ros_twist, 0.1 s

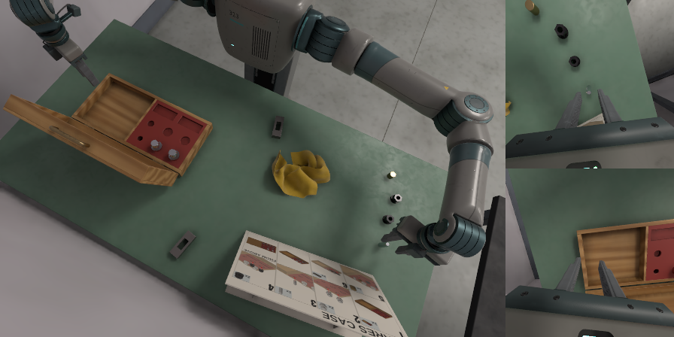R 482 -418 128, 0 0 -100, 26 97 0, 44. L 514 686 76, 0 0 -100, 26 97 0, 40. Base. Camera 773 308 900, -32 -12 -94, -46 89 4

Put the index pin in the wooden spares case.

right_twist: {linear: {x: 0.000, y: 0.000, z: 0.000}, angular: {x: 0.00, y: 0.00, z: 0.00}}
right_gripper: {position: 0.044}
left_twist: {linear: {x: 0.000, y: -0.002, z: -0.077}, angular: {x: 0.00, y: 0.00, z: 0.00}}
left_gripper: {position: 0.040}
cmd_vel: {linear: {x: 0.000, y: 0.000}, angular: {z: 0.00}}
